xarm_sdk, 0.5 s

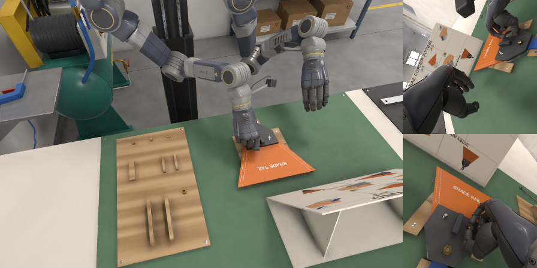R 449 171 10, -1 14 -99, 100 -6 -2, 5, tips 19 33 106, 18 62 107, 6 44 64, -10 42 56, -22 42 51. L 400 378 96, 33 18 -93, -83 52 -20, 30, tips 15 -24 125, 21 -69 126, 4 -69 125, -12 -70 122, -27 -72 109. Base. Camera 909 -79 699, -61 11 -78, 22 98 -3
right.set_servo_cartesian([449.0, 171.4, 10.1, -179.1, -7.8, 86.3])
right.set_gripper_position(47)
right.move_thumb(18.6, 32.8, 106.3)
right.move_index(18.3, 62.3, 106.8)
right.move_middle(6.4, 44.0, 63.8)
right.move_ring(-9.8, 41.7, 56.1)
right.move_little(-21.8, 41.7, 50.9)
left.set_servo_cartesian([399.9, 377.6, 95.8, -167.8, 18.7, -118.2])
left.set_gripper_position(267)
left.move_thumb(14.6, -24.1, 124.8)
left.move_index(21.0, -69.2, 125.9)
left.move_middle(4.1, -69.4, 125.4)
left.move_ring(-12.4, -69.9, 121.7)
left.move_little(-27.1, -72.3, 109.2)
base.move(0.0, 0.0, 0.0)

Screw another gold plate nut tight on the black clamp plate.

right.set_servo_cartesian([451.2, 172.2, 9.9, -184.8, -6.6, 127.1])
right.set_gripper_position(0)
right.move_thumb(18.1, 40.3, 102.9)
right.move_index(19.2, 53.6, 104.4)
right.move_middle(6.5, 43.5, 72.9)
right.move_ring(-9.8, 40.2, 64.8)
right.move_little(-21.0, 39.3, 58.3)
left.set_servo_cartesian([400.1, 377.3, 95.8, -167.8, 18.8, -118.2])
left.set_gripper_position(264)
left.move_thumb(14.8, -24.0, 124.8)
left.move_index(21.0, -69.0, 125.8)
left.move_middle(4.1, -69.1, 125.6)
left.move_ring(-12.5, -69.9, 121.7)
left.move_little(-27.1, -72.2, 109.2)
